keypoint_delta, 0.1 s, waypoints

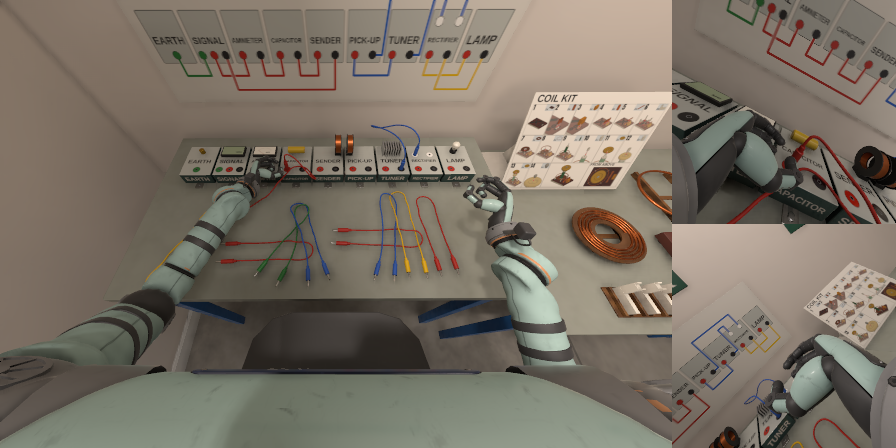R 297 379 326, -64 0 77, 77 0 64, 11, tips 14 23 91, 14 57 91, 5 36 62. L -172 512 508, 83 28 48, 50 1 -87, 11, tips 15 -23 90, 14 -56 92, 5 -36 62. Base. Head 0 55. Camera 577, 0 86 50, 100 0 0

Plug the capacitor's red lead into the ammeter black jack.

R500500500496500497503500503t500500499i500500500m500500500 L490491489503497496499497504t500500500i500500500m500500500 B501500500 E500499
